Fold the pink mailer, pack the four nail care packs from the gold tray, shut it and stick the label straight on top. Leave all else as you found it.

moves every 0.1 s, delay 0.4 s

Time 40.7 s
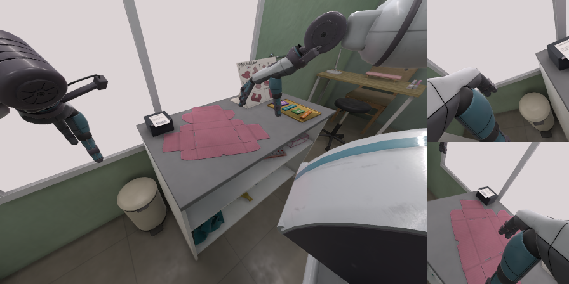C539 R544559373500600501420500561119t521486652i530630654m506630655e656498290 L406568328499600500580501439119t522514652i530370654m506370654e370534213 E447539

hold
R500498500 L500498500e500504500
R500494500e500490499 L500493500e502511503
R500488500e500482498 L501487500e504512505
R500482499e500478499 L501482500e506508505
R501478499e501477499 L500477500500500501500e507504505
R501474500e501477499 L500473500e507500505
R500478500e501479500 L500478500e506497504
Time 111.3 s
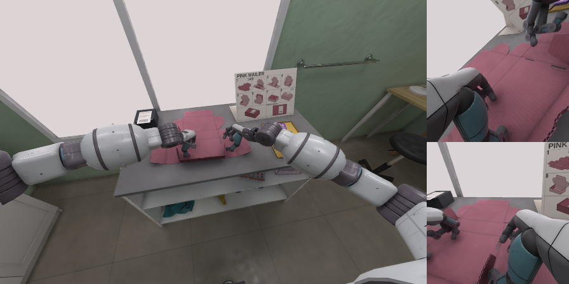C549 R516646376443582493487500599039t521517644i522599645m508554593e638604277 L468654373500600501477501403038t522482643i522401645m508446593e366576286 E492549

R491516494t501499501
R494513496
R497508500 Li500503501
R498504502
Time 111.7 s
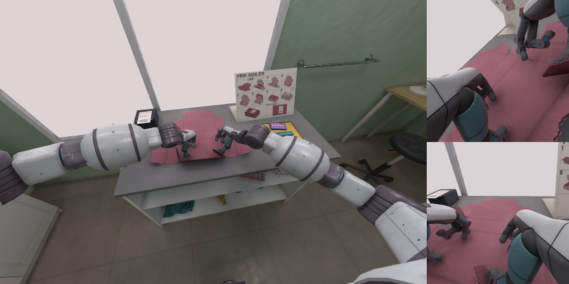C549 R506650373444582493487500599038t523518643i522599645m508554593e630611280 L468654373500600501477501403038t522482643i522401645m508446593e366576286 E492549

Rt499500500
R499501503
R501498504
R505493508e505492505
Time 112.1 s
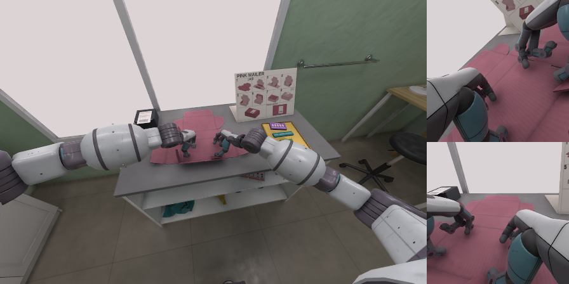C549 R504653371443582493487500599039t523517644i522599645m508554593e628614278 L468654373500600501477501403038t522482643i522401645m508446593e366576286 E492549

R509486512
R510478514500499497500
R508471514501496492500
R505471512501495490500
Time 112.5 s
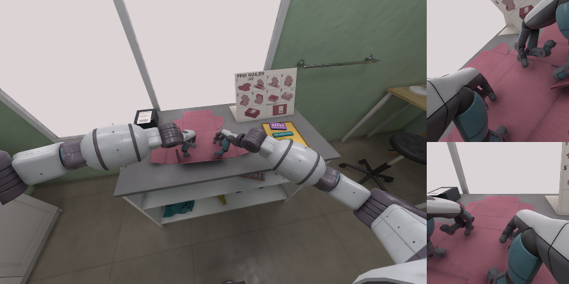C549 R504651372443582493487500599038t522518644i522599645m508554593e629613279 L468654373500600501477501403038t522482643i522401645m508446593e366576286 E492549

R502475510501496491500
R501484507501497493500
R501493505
hold
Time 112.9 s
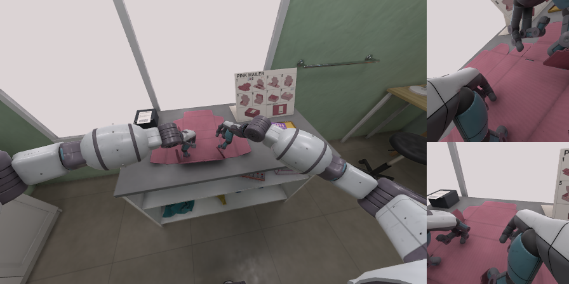C549 R508641377450586492484499599038t522518644i522599645m508554593e630607284 L468654373500600501477501403038t522482643i522401645m508446593e366576286 E492549

hold
hold
hold
hold
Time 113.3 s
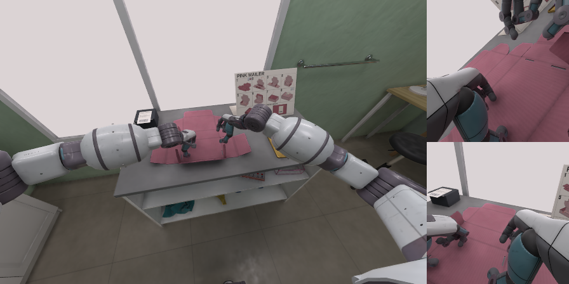C549 R509635378457590492480500598038t522518644i522599645m508554593e629603290 L468654373500600501477501403038t522482643i522401645m508446593e366576286 E492549

R500503505500497499500t501503494i501496494
R501503507502494498500t502507489i503493490
R503503511504490496500t502509490i503491491 Lt503500501
R505504513505487495500t501510495i502490496
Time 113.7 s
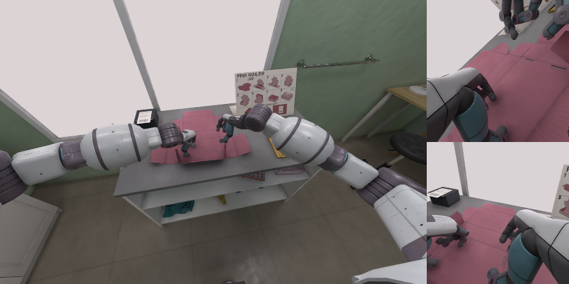C549 R509635378457590492480500598038t522518644i522599645m508554593e629603290 L468654373500600501477501403038t522482643i522401645m508446593e366576286 E492549

R506504515506485494500t500509498i501490499e502485510
R506505514506484494500i500495500
R505503515506484495500t500504500i500495500 Lt503499501
R505505515506484495500t500501500
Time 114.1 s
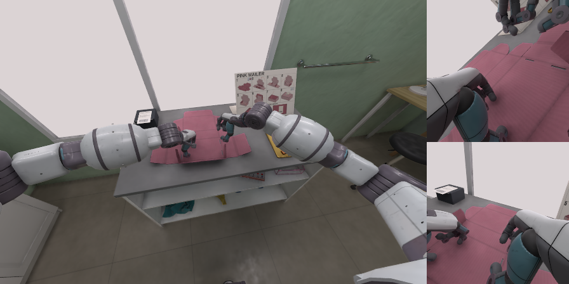C549 R510635381462592491469496595026t524526634i525590635m508554593e630601291 L468654373500600501477501403038t522482643i522401645m508446593e366576286 E492549

R506506517507485495500
R508508518508485495500t500502500
R510512521508485496500t500499500i500498500
R511514523509485498500t501504499i501495498m500500498
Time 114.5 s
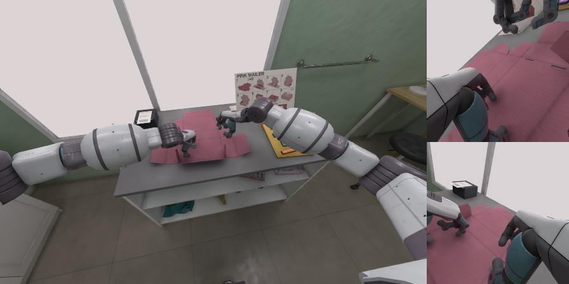C549 R513636386472596493447491585014t524533633i526582635m508554593e630595296 L468654373500600501477501403038t522482643i522401645m508446593e366576286 E492549

R512516525509485498500t500502500i500499500m500500499
R513517525509485498500t500503499i500498499
R513516525510485499500t500500501i500503501m500500501
R512517523510485499500 Li500504500
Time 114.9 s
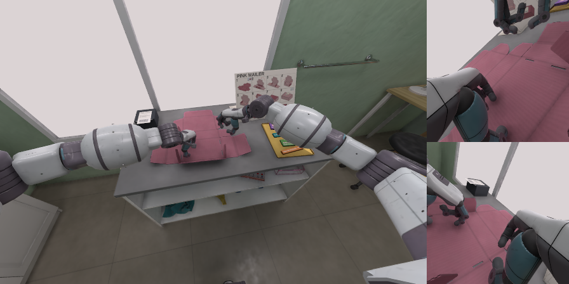C549 R518639394480598499429486569013t524534633i526580635m508554593e628593299 L468654373500600501477501403038t522482643i522401645m508446593e366576286 E492549

R512521519508488499500
R511524515506492500500
R508522510503496501500
R506517505501499501500 Li500504501
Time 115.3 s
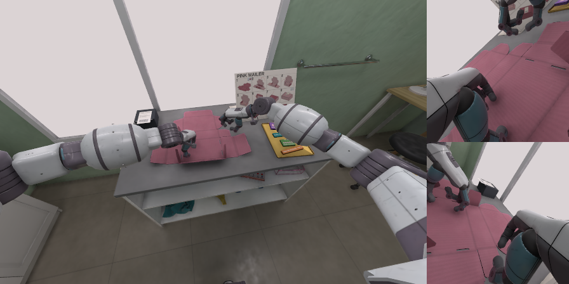C549 R524645404481598509415479548010t524536633i526579635m508554592e625594301 L468654373500600501477501403038t522482643i522401645m508446593e366576286 E492549

R503510503501500501500e502501498
R501506502e502499500
hold
hold
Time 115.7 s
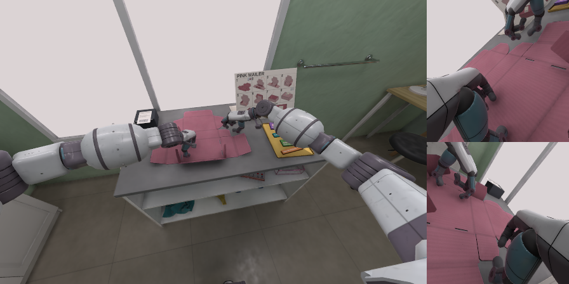C549 R528653409479597514411475537011t524536634i526580635m508554593e621599301 L468654373500600501477501403038t522482643i522401645m508446593e366575286 E492549

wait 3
R500503501
hold
hold
Li500505502
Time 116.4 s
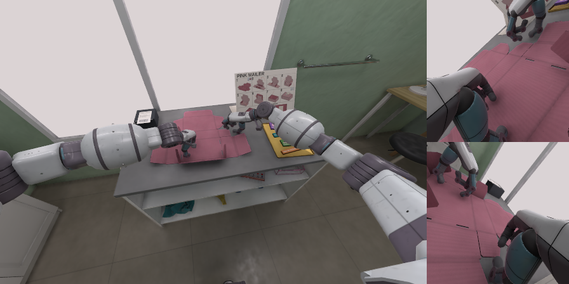C549 R528655409478596515411474537011t524536634i526580635m508554593e622599300 L468654373500600501477501403038t522482643i522401645m508446593e366575286 E492549

hold
R499504503499498500500
R499505505499493500500 Li500504501
R498507506500488500500
R498509507500484500500 Lt504498501
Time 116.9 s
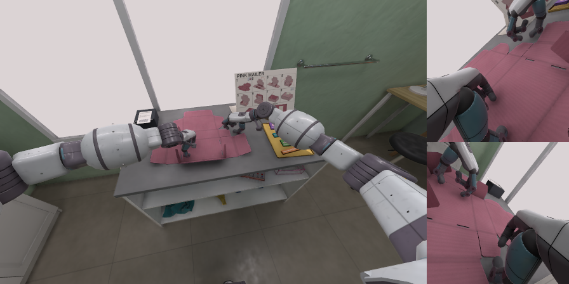C549 R528655409478596515411474537011t524536634i526580635m508554593e622599300 L468654373500600501477501403038t522483644i522402646m508446593e366576286 E492549

R497511506499486500500
R496512505499492500500
R494511503500496499500
R492509501t500501499
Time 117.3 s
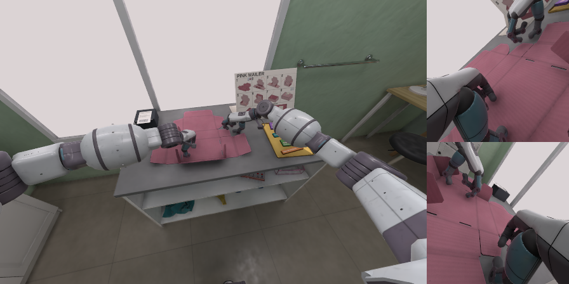C549 R528656410477596512407474525011t524536634i526580635m508554593e618600302 L468654373500600502477502403038t522482644i522402646m508446593e366576286 E492549

R489509500
R488509501t500501500
R491509501
Rt501502500 Li501504500
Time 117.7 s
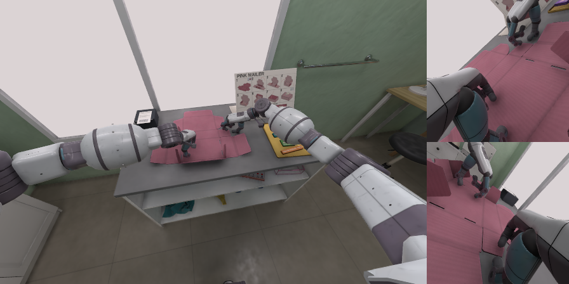C549 R526658411476597510404475514011t524535634i526580635m508554593e612601307 L468654374500600502477501403038t522482644i522401646m508446593e366576286 E492549

R496509501
hold
Rt502503500
R495509501 Lt504499501
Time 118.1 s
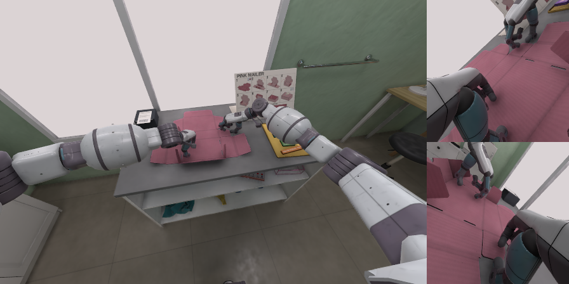C549 R524659411477597509404476514012t523535633i526580635m508554593e610601308 L468654374500600502477501403038t522482644i522401646m508446593e366576286 E492549

R494509500t502504500
R494506500499501503500
R495502500
R494496500500500504500t503506499 Lt504499501
R493488500501500505500t504507499e505499498 Li500505501
R491483499500500505500t504508498
R488483499500501505500t505509497
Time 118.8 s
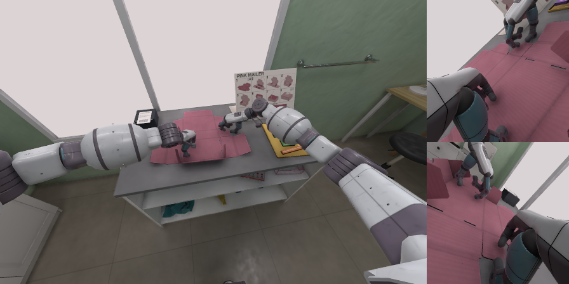C549 R523658410476597509404475515013t522534634i526580635m508554593e610601307 L468654373499600501477501403038t522482643i522401645m508446593e366576286 E492549

R485485499500501505500t505510496
R483488498500500505500t505510497
R481491498500500505500t505509498
R481496498500501505500t505505500
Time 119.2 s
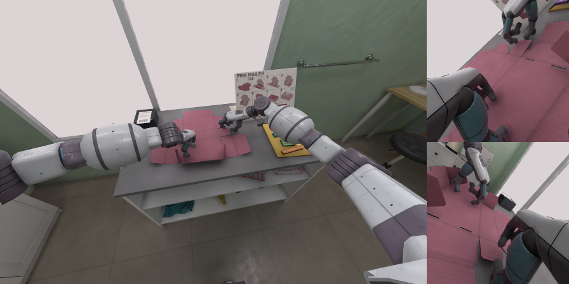C549 R522652410471595510406470514014t522532635i526580635m508554593e612600307 L468654373499600501478501403038t522482643i522401645m508446593e366575286 E492549

R481501498500501504500t504501501
R480507498t502498502
R480511499t501495504
R482514499t500491506
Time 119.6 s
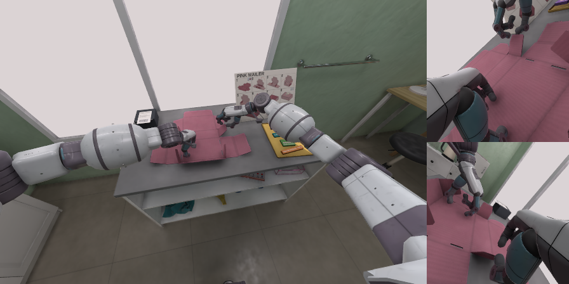C549 R517644409464593511408463514005t525542630i526580635m508554593e612601307 L468654373500600501477501403038t522482643i522401645m508446593e366576286 E492549

R488513500t499491505
Rt498493503e499499501
Rt498495502 Lt504498501
Rt498497501
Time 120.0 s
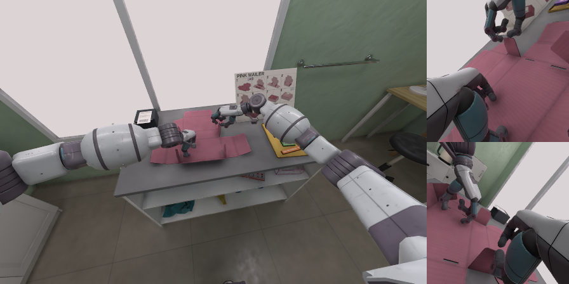C549 R508645408461592511409460514004t528543631i526580635m508554593e608604307 L468654373500600501477501403038t522482643i522401645m508446593e366576286 E492549

Rt498499500
Rt498500499
Rt499501499
Rt499502498
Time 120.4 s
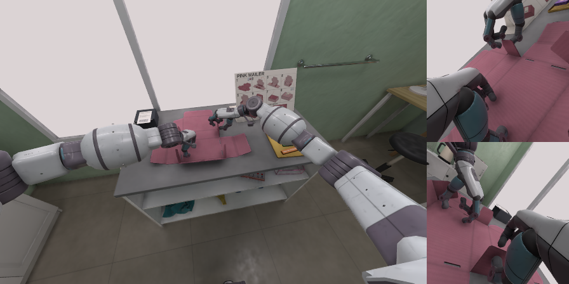C549 R506646408461591512409460514012t526535635i526580635m508554593e608604307 L468654373500600501477501403038t522482643i522401645m508446593e366576286 E492549

R498503503t500503498
R492503502
R485504502t500503499
R479506501t500503499
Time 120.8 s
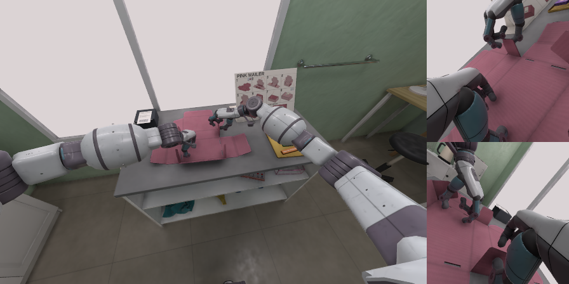C549 R506646408461591512410460514014t524533634i526580635m508554593e608604307 L468654373500600501477501403038t522482643i522401645m508446593e366576286 E492549

R476509501
R477513500t501502500
R480515500
R485516500 Lt504497501
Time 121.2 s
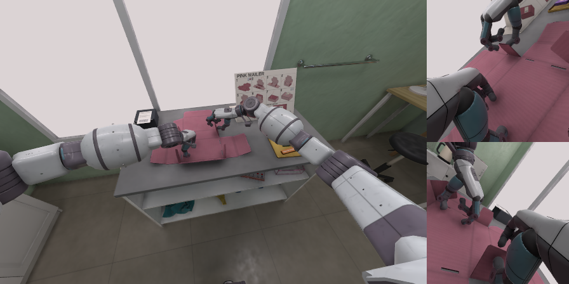C549 R502647408461591512410460514011t523535633i526580635m508554593e606604308 L468654373500600501477501403038t522482643i522401645m508446593e366576286 E492549

R489514501
R494511502e496501501
R497507502e499500502
R498505502e499501501
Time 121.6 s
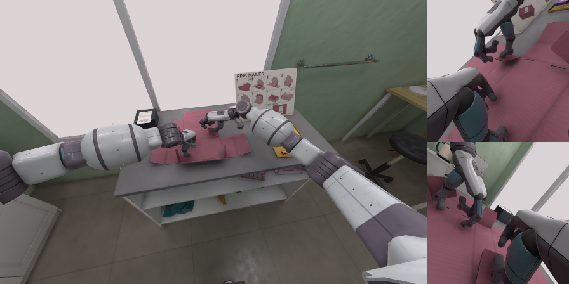C549 R493651407461591511409460514010t524537633i526580635m508554593e600607309 L468654373500600501477501403038t522482643i522401645m508446593e366576286 E492549

Rt500499501e499501500
R504497503
R510490503
R516486504
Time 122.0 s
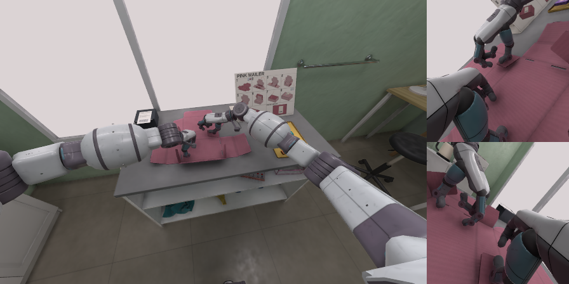C549 R490654406461591512409460514009t524538633i526580635m508554593e598608309 L468654373500600501477501403038t522482643i522401645m508446593e366575286 E492549

R520487505t500499500
R517492505500502497500
R511499505501505492500
R505505505503508488500
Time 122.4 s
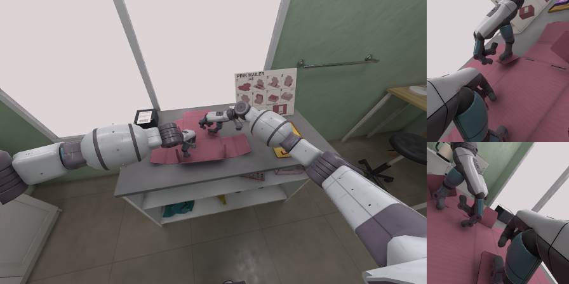C549 R493651407461591512409460514010t524537633i526580635m508554593e600607309 L468654373500600501477501403038t522482643i522401645m508446593e366576286 E492549

R501509504504510486500e513482505
R500509504504511486500
R500509503504510486500
R500509503503509488500
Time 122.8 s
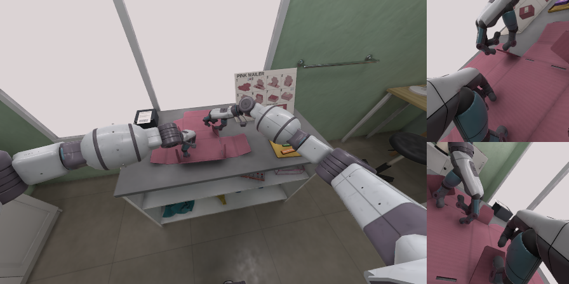C549 R500647408469594515407467518010t524536633i526580635m508554593e605603309 L468654373500600501477501403038t522482643i522401645m508446593e366576286 E492549

R499508504503507491500
R499505503502504495500
hold
hold
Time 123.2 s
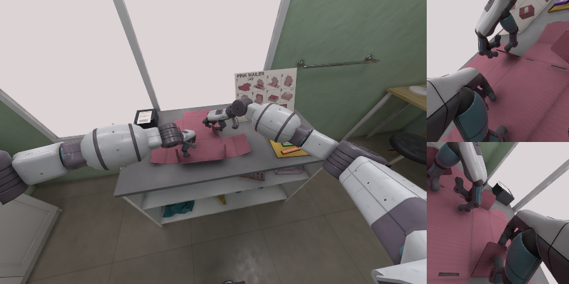C549 R501650409492597524406485531011t524536633i526580635m508554593e609596311 L468654373500600501477501403038t522482643i522401645m508446593e366576286 E492549

hold
Ri499498500 Lt503497500
Ri500495500
hold
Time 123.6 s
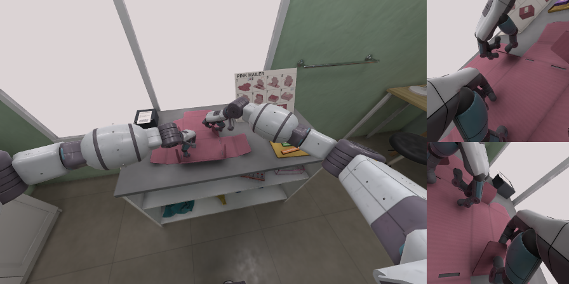C549 R502651409499596527407490536011t524536633i526580635m508554593e609595312 L468654373500600501477501403038t522482643i522401645m508446593e366576286 E492549

Ri500495500
Ri500495500 Lt503497501
Ri500495500
Ri501495500 Li501505501
Ri501495500
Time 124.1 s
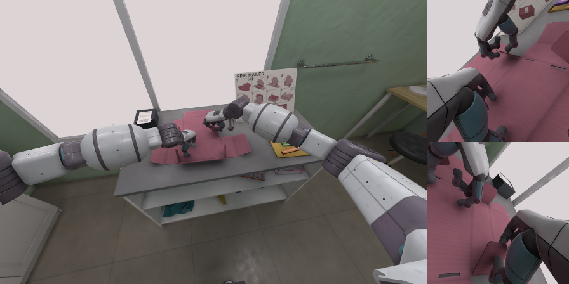C549 R501651409499596527407489535009t524536633i526576635m508554593e609595312 L468654373500600501477501403038t522482643i522401645m508446593e366576286 E492549

Rt500504499i500498499
Rt501509497i501494496m500500497
Rt502515494i502490493m500499496
Rt503516493i503488492
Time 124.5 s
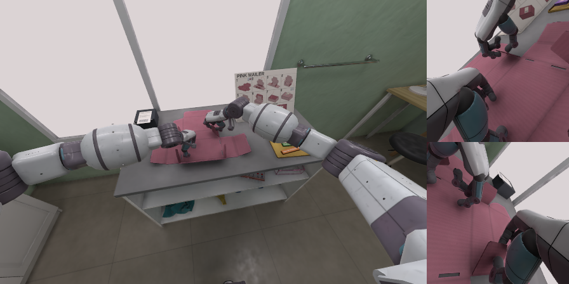C549 R501651409499596527407489535006t524536633i527570636m508554593e609595312 L468654373500600501477501403038t522482643i522401645m508446593e366576286 E492549

Rt503516494i502488493m500500496
Rt504516494i502487493m500500496
Ri502487493m500500496
Rm500500496
Rm500500496
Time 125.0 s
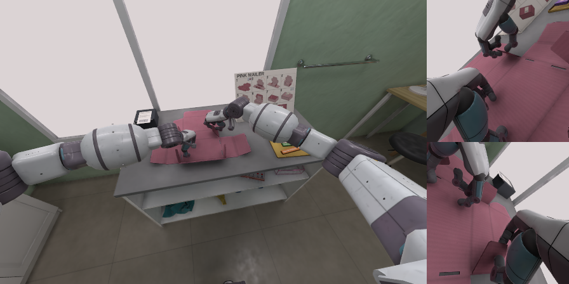C549 R502651409500596527407490535001t523539632i528569634m509554589e609595312 L468654373500600501478501403038t522482643i522401645m508446593e366576286 E492549

hold
Ri501487492m500500497
hold
R498503500m500501498 Lt504496500
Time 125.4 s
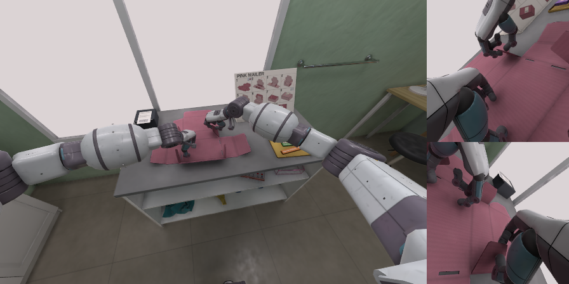C549 R502651409500596526407490535000t522541631i529568635m509554584e608595313 L468654373500600501478501403038t522482643i522401645m508446593e366576286 E492549

R498502497
R499499493t505512496i496487491m500502498 Li501505501
R499498489 Lt504496501
R500498487 Lt503497501
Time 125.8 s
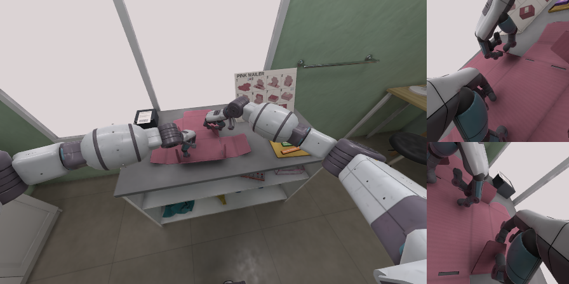C549 R502651410500596526407490535000t522543631i533567635m509554581e608595313 L468654373500600501478501403038t522482643i522401645m508446593e366576286 E492549

R499499485t508512496
R499500484
R499501484t509512495i500489492 Li500503501
R499504484
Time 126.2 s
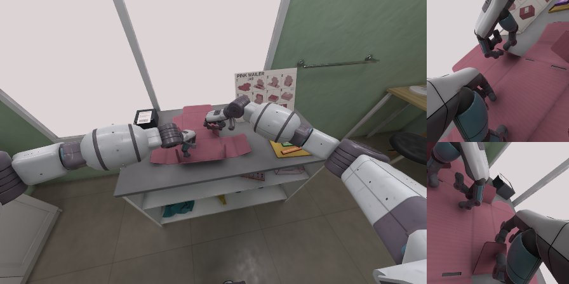C549 R502648406500596527407490535000t520543631i530566635m509556578e611595311 L468654373500600501477501403037t523481643i522402645m508446593e366576286 E492549

R500506484
R500508484t508511497i496487491e509500493 Li500502502
R499510485
R499513485 Lt503496501
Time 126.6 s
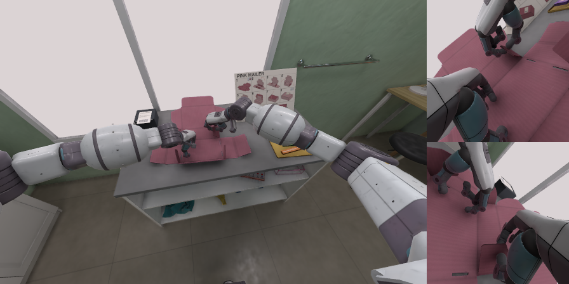C549 R503647401500596527407490535000t521544631i531566635m509556578e614595309 L468654373500600501477501403037t522482643i523403645m508446593e366576286 E492549

R499515486i500490493 Li500501501
R499516488
R499517491 Lt503496501i500501501
R499518495t505511496i498489492 Li500501501
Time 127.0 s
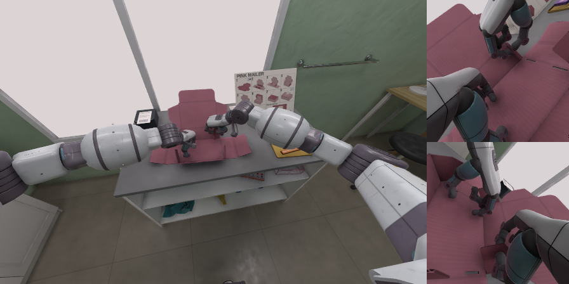C549 R504647395500596527407490536000t523544630i530565634m509556578e618595306 L468654373500600501477501403037t522482643i522403645m508446593e366576286 E492549

R499518498i498488491
R499517500 Li500501501
R500516502i500490493 Li500501501
Rt499512494i501492494
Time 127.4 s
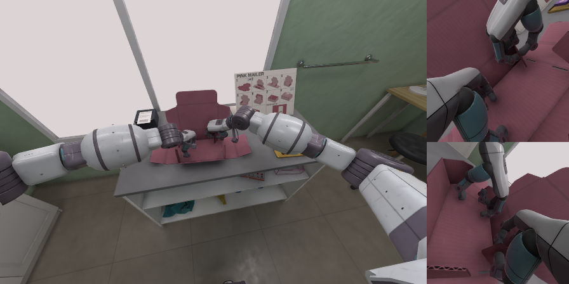C549 R504650389499596527407489536000t526544631i533564634m509556577e621596303 L468654373500600502477502403037t522482643i522402645m508446593e366576286 E492549

L498521499498499500500
Rt499515494i502488494
hold
R502513505 L499520500t503500503i499500504
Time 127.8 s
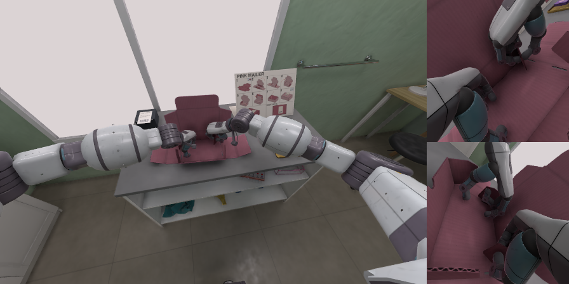C549 R504652388500596528407489535000t527543632i528563633m509556575e621598303 L468655374500600502477502403036t522481643i522401645m508446593e366576287 E492549

R502514505 L499517499t503500507i499496510
R502515504 L499512499t504503510i500492511
R502518503 L499507498t503507508i500490508e499497501
R502520503498499500500 L499500499497501501500t500510505i501483503e498492503
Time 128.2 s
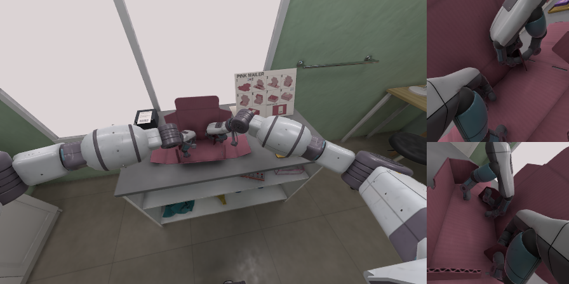C549 R504652388500596528407490535000t526544632i529564634m509556575e621598303 L468655373500600502478502403036t521480643i522401645m508446593e366576286 E492549

R501522503 L500488500499500500500t498512501i501483500e496491500
R502523502 L500473501502499497500t502511500i500492499e491489495
L499460501505497495500t498508499i499499498e487488490
L498455500507496493500e485490486
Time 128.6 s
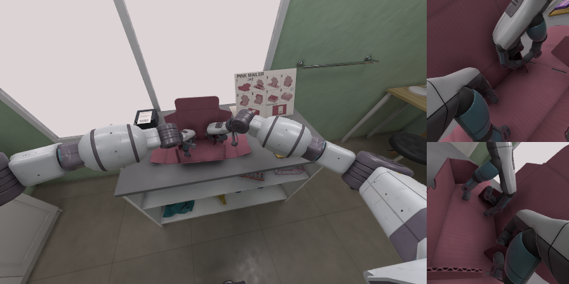C549 R504652388499596528407489536000t526544632i529563634m509557575e621598303 L468652373501600503478503403036t524480652i522401656m508446593e365575286 E492549

L499451504509496492500e484490485
L499453506509495491500e487491487
L500456511509495491500e491493491
L501463517508496492500
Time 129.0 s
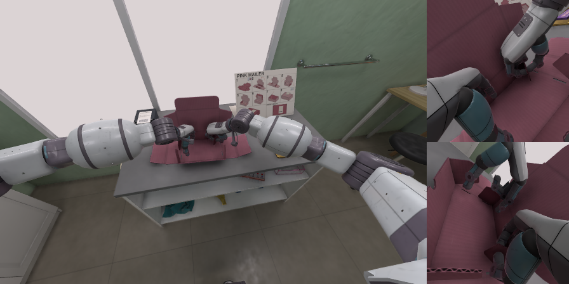C549 R504652387500596527407490535000t526543632i529563634m509556575e621598302 L468638371506600508481509402058t524495653i522387655m508446593e360569282 E492549

L500479525507496494500
L498493532507495495500
L497504535507495496500e508513505
L496509534507495497500e509513506
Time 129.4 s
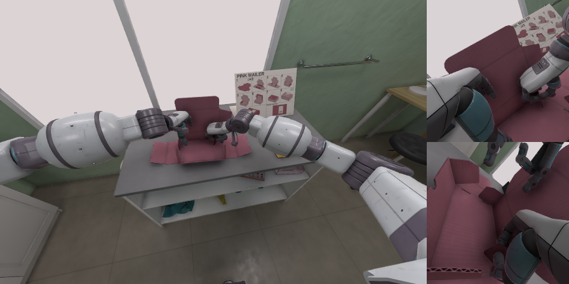C549 R504652387500596527407490535000t526543632i529563634m509556575e621598302 L468619373516596521489523403059t522496653i521387654m508446593e356567278 E492549

L496511529506495497500
L493511521504496497500i499496500
L488507506500497497500
L482504491497497496500i499496500
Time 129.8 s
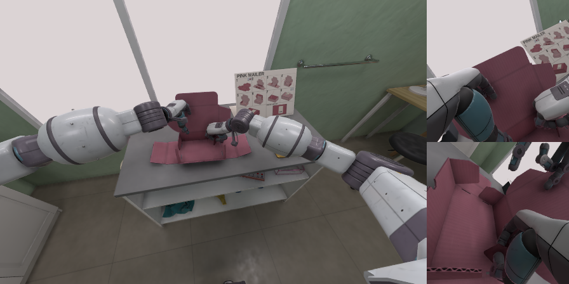C549 R504652387500596527407490535000t526543632i529563634m509556575e621597302 L468612385521592533497534406058t522497653i522390655m508446593e358570279 E492549

L476501476493497493500
L472502465491498491500e471486464
L469506461491499490500e469484457
L468511461492500489500i500501500
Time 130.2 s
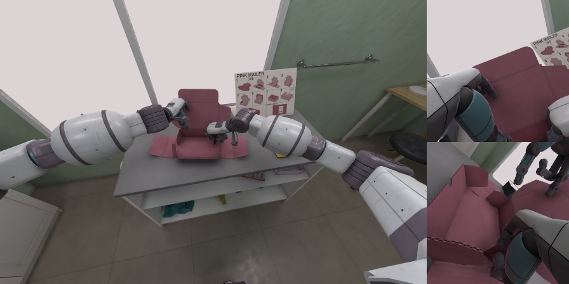C549 R504652387500596527407490535000t526543632i529563634m508557575e621597302 L465614392523589539504539408059t522497653i522388655m508446593e359574278 E492549

R501522500 L468516462493501489500
R501520500 L468518463493502488500
R501518500 L467519464494502488500
R501515501 L466520466494501488500
